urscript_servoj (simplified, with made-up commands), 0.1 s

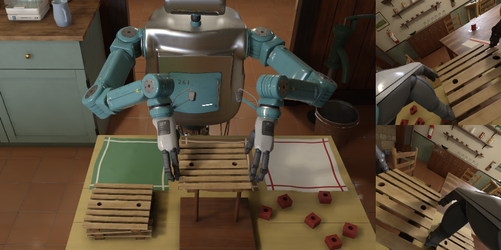R joints 87 17 -51 89 44 -94 61, 624 -54 1026, 1 24 -97, 100 -7 -1, 88, tips 8 -5 124, 17 97 126, 4 101 125. L joints 91 35 -59 94 58 -85 58, 624 148 1025, 0 -23 -97, -100 -6 1, 93, tips 15 7 124, 21 -101 126, 4 -101 125. Torso joints 228. Base. Camera 1398 -28 1779, -78 0 -62, 0 100 0
right: servoj([1.5105, 0.2905, -0.8921, 1.5529, 0.7715, -1.6483, 1.0718])
right: rq_move(20)
right: set_thumb([0.008, -0.005, 0.124])
right: set_index([0.017, 0.097, 0.126])
right: set_middle([0.004, 0.101, 0.125])
left: servoj([1.5898, 0.6087, -1.0213, 1.6399, 1.0192, -1.4884, 1.0193])
left: rq_move(8)
left: set_thumb([0.015, 0.007, 0.124])
left: set_index([0.021, -0.101, 0.126])
left: set_middle([0.004, -0.101, 0.125])
set_torso([0.228])
set_base([0.000, 0.000, 0.0000])

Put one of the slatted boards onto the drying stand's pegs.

right: servoj([1.5208, 0.2551, -0.9007, 1.4893, 0.7627, -1.6111, 1.0523])
right: rq_move(17)
right: set_thumb([0.015, -0.006, 0.124])
right: set_index([0.021, 0.100, 0.125])
right: set_middle([0.004, 0.100, 0.125])
left: servoj([1.5916, 0.5913, -1.0216, 1.5954, 1.0159, -1.4627, 0.9936])
left: rq_move(18)
left: set_thumb([0.025, 0.004, 0.125])
left: set_index([0.024, -0.100, 0.126])
set_base([0.000, 0.000, 0.0001])
